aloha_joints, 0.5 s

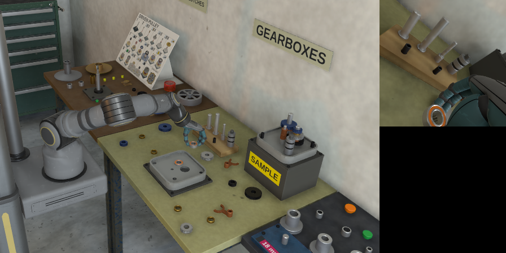R joints 65 57 76 111 -101 52 76, 544 -67 54, 0 0 -100, 94 -34 0, 30, tips 13 17 104, 20 59 106, 6 60 105. Torso joints 537. Base. Camera -259 -1198 947, 49 71 -51, 84 -53 6
[1.139, 0.990, 1.328, 1.930, -1.755, 0.904, 1.328, 0.37, 0.013, 0.017, 0.104, 0.020, 0.059, 0.106, 0.006, 0.060, 0.105, 0.537, 0.000, 0.000, 0.000]

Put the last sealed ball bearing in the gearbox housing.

[1.630, 0.919, 1.502, 2.172, -1.665, 0.781, 1.126, 0.19, 0.013, 0.022, 0.103, 0.019, 0.055, 0.105, 0.006, 0.057, 0.104, 0.538, 0.000, 0.000, 0.000]
